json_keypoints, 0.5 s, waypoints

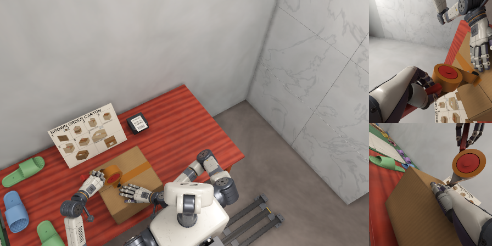R 390 116 137, 33 28 -90, 70 57 43, 30, tips 55 104 74, 27 144 96, 5 154 100, -18 146 96, -40 123 86. L 498 238 390, 70 -21 -68, 1 96 -29, 16, tips 17 -30 125, 22 -63 126, 3 -59 125, -12 -55 119, -27 -56 109. Base. Camera -188 193 1724, 46 -32 -83, -55 -83 2
{"right": {"points": [349.8, 82.8, 244.9, 372.6, 101.8, 126.0, 407.4, 130.1, 147.6], "thumb": [54.7, 104.3, 74.4], "index": [26.9, 144.5, 95.7], "middle": [4.5, 153.7, 99.6], "ring": [-17.6, 145.5, 96.2], "little": [-39.8, 122.8, 85.7]}, "left": {"points": [414.6, 263.8, 471.8, 498.4, 255.8, 384.3, 498.2, 221.0, 394.8], "thumb": [17.2, -29.9, 124.5], "index": [22.2, -63.1, 125.6], "middle": [3.4, -59.4, 124.9], "ring": [-12.2, -54.7, 118.8], "little": [-27.5, -56.5, 108.6]}, "base": [0.0, 0.0, 0.000]}

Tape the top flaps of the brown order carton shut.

{"right": {"points": [352.3, 84.1, 239.5, 373.3, 101.7, 120.3, 406.7, 128.8, 139.5], "thumb": [56.7, 103.1, 75.5], "index": [27.5, 140.8, 100.0], "middle": [4.6, 149.7, 106.2], "ring": [-17.6, 141.9, 101.0], "little": [-39.8, 123.3, 85.9]}, "left": {"points": [416.1, 303.3, 470.0, 499.7, 289.3, 384.4, 499.6, 269.1, 390.3], "thumb": [10.2, -61.9, 110.5], "index": [20.2, -42.1, 117.6], "middle": [4.4, -53.4, 122.9], "ring": [-11.2, -52.7, 118.9], "little": [-28.1, -55.8, 108.9]}, "base": [0.0, -0.1, 0.000]}
